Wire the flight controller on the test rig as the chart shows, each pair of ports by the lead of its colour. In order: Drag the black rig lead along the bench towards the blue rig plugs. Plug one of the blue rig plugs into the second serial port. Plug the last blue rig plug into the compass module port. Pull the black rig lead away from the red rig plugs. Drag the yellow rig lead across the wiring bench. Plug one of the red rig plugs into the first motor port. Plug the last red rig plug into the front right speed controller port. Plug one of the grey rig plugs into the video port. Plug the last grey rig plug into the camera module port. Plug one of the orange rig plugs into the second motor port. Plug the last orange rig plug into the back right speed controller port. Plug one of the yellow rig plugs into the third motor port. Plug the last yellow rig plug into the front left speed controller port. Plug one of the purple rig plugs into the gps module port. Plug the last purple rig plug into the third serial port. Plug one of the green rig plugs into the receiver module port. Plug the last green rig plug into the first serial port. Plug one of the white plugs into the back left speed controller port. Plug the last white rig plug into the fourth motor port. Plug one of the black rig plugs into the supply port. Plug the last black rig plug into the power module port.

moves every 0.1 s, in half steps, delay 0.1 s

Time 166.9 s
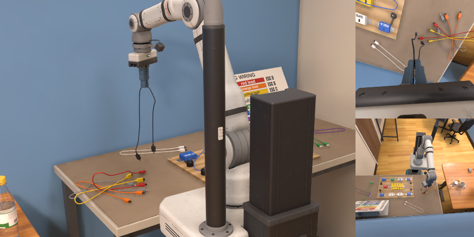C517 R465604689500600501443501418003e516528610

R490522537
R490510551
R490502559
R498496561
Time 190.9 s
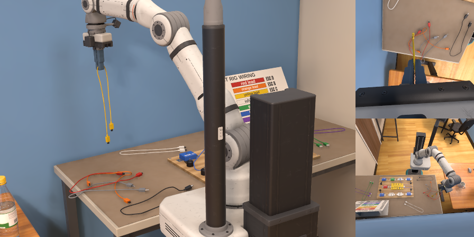C517 R426585684500600500573500432003e493541620

hold
hold
hold
hold
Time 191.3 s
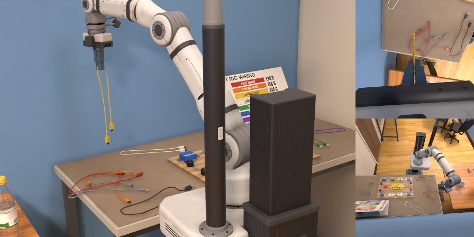C517 R426585684500600500573500432003e493542620

hold
hold
hold
hold
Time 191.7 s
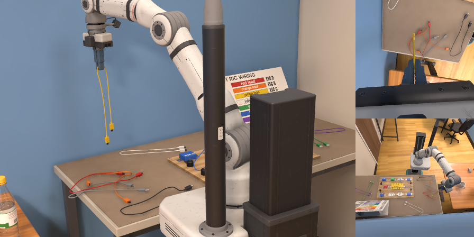C517 R426585684500600500573500432003e493542620

hold
hold
hold
R526498512500498500500
R555498525500496500500
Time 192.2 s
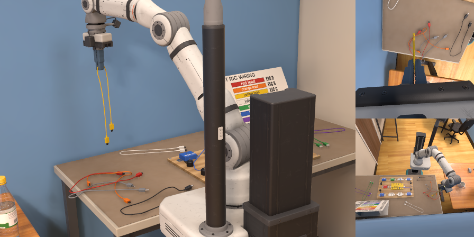C517 R427585684500600500573500432003e493542620

R583498538500484500500
R597500542500470500500
R600502543500460500500
R600502543500456500500
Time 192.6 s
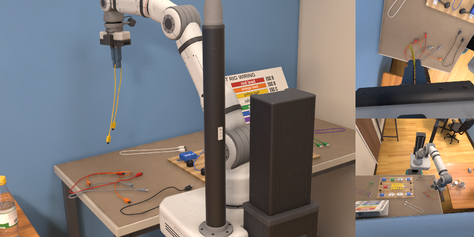C517 R444585692500600500583500444003e502537620

R597504542500454498500
R591510541500454498500
R589526541500452498500
R583544538500454500500
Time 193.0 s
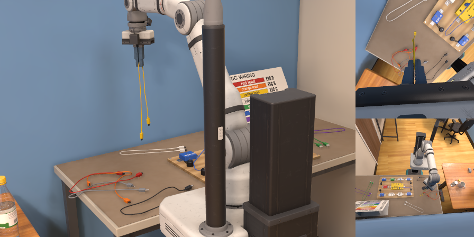C517 R464587701500600500596500473003e511534620

R566562531498460500500
R543572521500468500500
R523570510500480498500
R512556504500490500500
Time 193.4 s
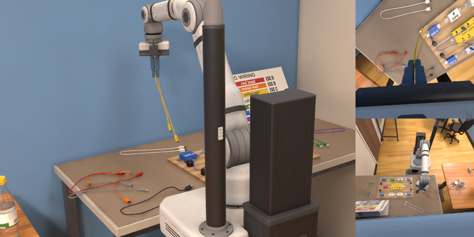C517 R476600707500600500600500499003e516533622

R504530501500496500500
R502512500
hold
hold
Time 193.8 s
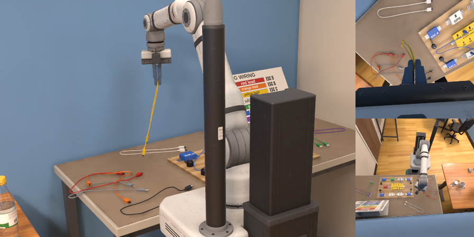C517 R477606707500600500600500502003e516534623

R500498500
hold
hold
hold
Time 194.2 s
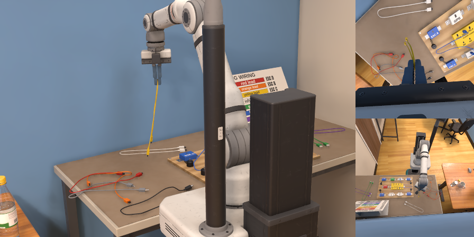C517 R477606707500600500600500502003e516534623

hold
hold
hold
hold
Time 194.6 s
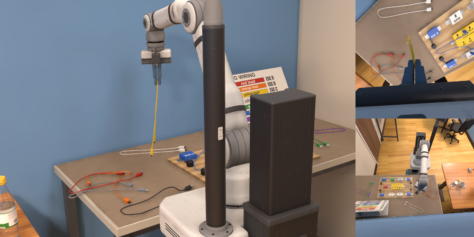C517 R477606707500600500600500502003e516534623

hold
hold
hold
hold
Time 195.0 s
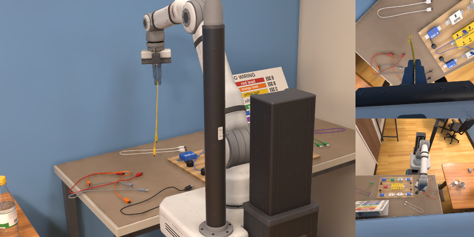C517 R477606707500600500600500502003e516534623

hold
hold
hold
hold
